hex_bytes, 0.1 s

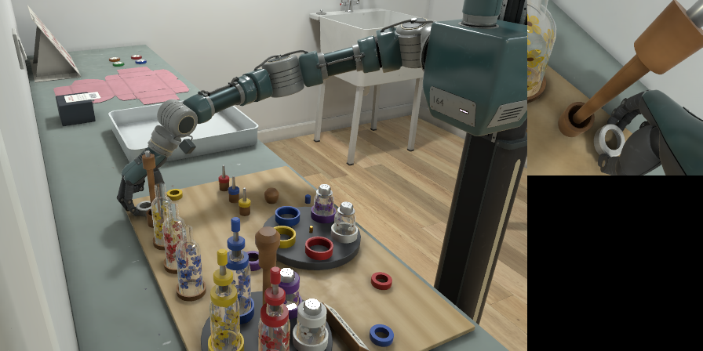R -277 592 967, 0 100 1, -86 1 -51, 39, tips 15 18 124, 23 71 125, 6 72 125, -10 40 66, -22 39 59. Base. Camera 621, 0 47 88, 100 0 0

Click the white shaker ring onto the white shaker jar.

7FF80078E800800800C7A8008287F28017DD7FA8007EF7FA800800800800800800800800800
